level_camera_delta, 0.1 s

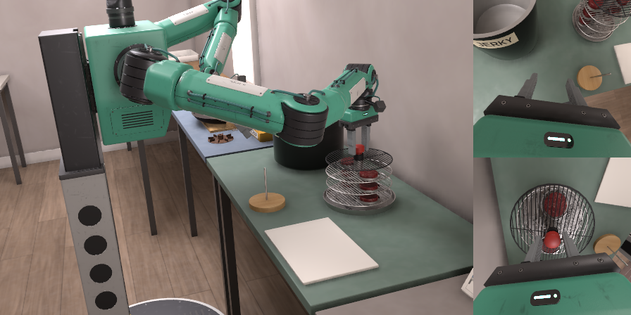R 311 512 1412, 0 100 0, -83 0 -56, 42. L -2 495 1607, 57 82 -5, -9 0 -100, 60. Base. Camera 677, -3 34 94, 100 8 0

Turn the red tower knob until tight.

R500500500501439500500 B500500500
